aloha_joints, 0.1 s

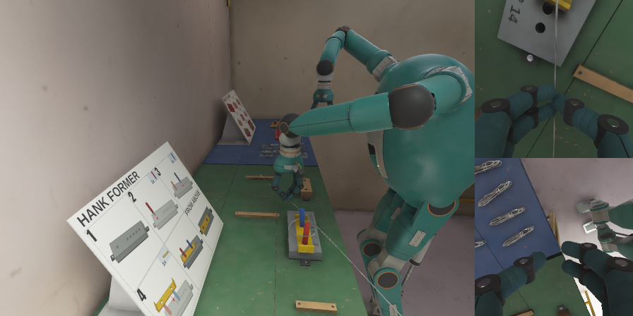R joints 135 81 -123 140 -76 62 92, 300 -222 190, 0 0 -100, -94 34 0, 16, tips 0 -17 145, 12 16 147, -12 16 147. L joints 73 75 -74 101 -90 69 64, 465 305 64, 4 -10 -99, 92 39 0, 0, tips 0 6 144, 12 -6 144, -12 -4 144. Torso joints 476. Base. Camera 488 1163 494, 14 -93 -33, -99 -14 -3
[1.275, 1.314, -1.288, 1.768, -1.563, 1.200, 1.126, 0.00, 0.000, 0.006, 0.144, 0.012, -0.006, 0.144, -0.012, -0.004, 0.144, 2.348, 1.411, -2.148, 2.443, -1.323, 1.076, 1.609, 0.13, 0.000, -0.017, 0.145, 0.012, 0.016, 0.147, -0.012, 0.016, 0.147, 0.476, 0.000, 0.000, 0.000]

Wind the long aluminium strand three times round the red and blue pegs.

[1.263, 1.329, -1.272, 1.744, -1.540, 1.177, 1.173, 0.00, 0.000, 0.004, 0.143, 0.012, -0.002, 0.143, -0.012, -0.003, 0.143, 2.348, 1.410, -2.148, 2.443, -1.323, 1.076, 1.609, 0.13, 0.000, -0.017, 0.145, 0.012, 0.016, 0.147, -0.012, 0.016, 0.146, 0.476, 0.000, 0.000, 0.000]
